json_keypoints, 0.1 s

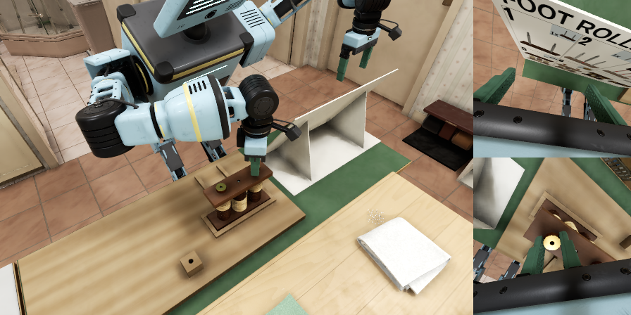R 532 -106 165, -1 0 -100, 70 -71 0, 25. L 483 343 252, 0 0 -100, 0 -100 0, 110. Base. Camera 900 -457 702, -56 44 -71, 64 77 -2
{"right": {"points": [532.7, -106.4, 284.9, 516.3, -90.6, 165.0, 547.6, -122.2, 164.8]}, "left": {"points": [483.3, 342.7, 371.8, 483.2, 277.6, 251.8, 483.2, 407.6, 251.7]}, "base": [0.0, 0.0, 0.000]}

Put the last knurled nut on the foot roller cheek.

{"right": {"points": [532.6, -106.5, 280.9, 524.5, -98.8, 160.9, 539.5, -114.0, 160.8]}, "left": {"points": [482.7, 342.9, 372.0, 482.7, 277.8, 252.0, 482.7, 407.8, 251.9]}, "base": [-0.2, -0.2, 0.000]}
